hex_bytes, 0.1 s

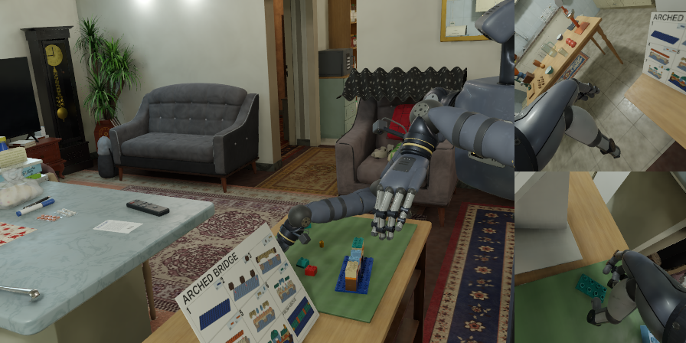R -5 759 1340, 0 100 0, -98 0 -22, 29, tips 16 17 107, 16 78 107, 6 44 74, -10 40 66, -21 39 60. L 249 397 916, 0 100 0, 70 0 71, 96, tips 15 12 123, 21 -106 124, 4 -106 125, -13 -107 122, -28 -104 102. Base. Camera 792, -2 29 96, 100 6 0

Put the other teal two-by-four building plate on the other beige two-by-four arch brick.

804809827800800800B1D80180F801800800800800800800800800800800800800800800800800800800000800800800800800800800800800800800800800800800800800800
